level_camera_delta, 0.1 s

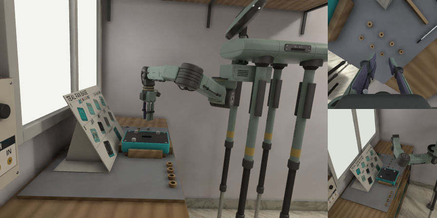R -79 279 1208, 0 100 -1, -67 0 74, 33. Base. Camera 1144, 1 19 98, 100 -6 0

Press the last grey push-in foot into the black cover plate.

R504518542500513500500 B500500500
